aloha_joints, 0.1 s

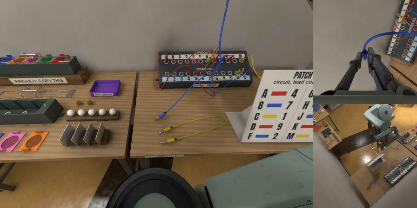R joints 85 112 -35 109 -98 77 122, 692 -142 1328, 95 -9 -29, -30 -18 -94, 15. Torso joints 582. Base. Head -2 47. Camera 235 -3 1312, 68 -2 -73, -3 -100 0
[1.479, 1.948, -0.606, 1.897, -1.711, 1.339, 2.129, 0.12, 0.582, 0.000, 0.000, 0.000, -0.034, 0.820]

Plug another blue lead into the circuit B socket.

[1.445, 1.961, -0.578, 1.870, -1.851, 1.332, 2.042, 0.00, 0.582, 0.000, 0.000, 0.000, -0.034, 0.820]
